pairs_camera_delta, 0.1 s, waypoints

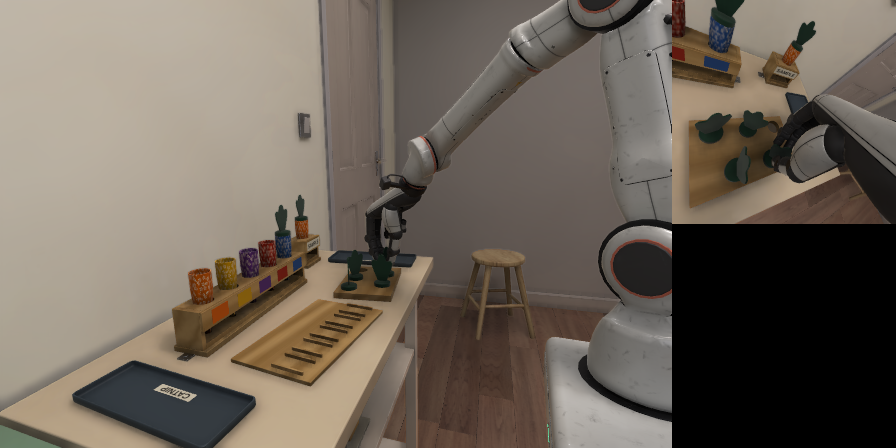R 128 84 996, 5 98 19, -53 -13 84, 16, tips 21 48 177, 34 84 178, 9 86 178, -14 57 94, -31 56 84. Base. Camera 1103, -4 -98 -19

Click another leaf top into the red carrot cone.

position x=+1 y=+22 z=+4 rotation rx=-0.1 ry=-0.5 rz=+0.2 grip=-13 thumb thumb_x=+0 thumb_y=+6 thumb_z=+0 index index_x=+0 index_y=-8 index_z=+0 middle middle_x=+0 middle_y=-7 middle_z=+0 ring ring_x=+0 ring_y=+0 ring_z=-1 little little_x=+0 little_y=+0 little_z=+0 | base forward=+0 left=+0 turn_left=+0.0
